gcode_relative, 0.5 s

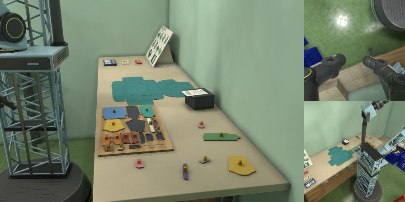R 520 69 137, 0 0 -100, -94 35 0, 29, tips 0 -27 176, 30 125 157, 0 25 178, -30 125 157. Base. Camera 1492 650 582, -93 2 -36, 2 100 0

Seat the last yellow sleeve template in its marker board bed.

G91 G1 X0.0 Y0.0 Z0.0 A0.0 B0.0 C0.0 S29.9
M100 (base) 57.9 0.0 0.0
